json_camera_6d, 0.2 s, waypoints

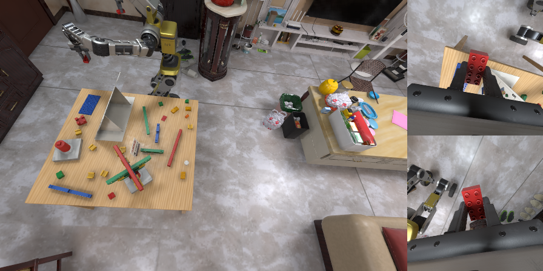R -716 -1082 1461, -12 47 88, -61 -73 31, 30. L -852 -564 1232, -12 47 87, 99 1 13, 30. Base. Camera 1174, 12 -47 -88
{"right": {"position": [-0.716, -1.082, 1.461], "rotation": [-0.782, 0.501, -0.371, -0.613, -0.729, 0.306], "gripper": 0.030}, "left": {"position": [-0.852, -0.564, 1.232], "rotation": [-0.054, -0.883, 0.466, 0.991, 0.009, 0.130], "gripper": 0.030}, "base": [0.000, 0.000, 0.000]}

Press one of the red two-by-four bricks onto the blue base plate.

{"right": {"position": [-0.716, -1.082, 1.461], "rotation": [-0.782, 0.501, -0.371, -0.613, -0.729, 0.306], "gripper": 0.000}, "left": {"position": [-0.855, -0.542, 1.238], "rotation": [-0.045, -0.883, 0.467, 0.992, 0.016, 0.126], "gripper": 0.021}, "base": [0.000, 0.000, 0.000]}
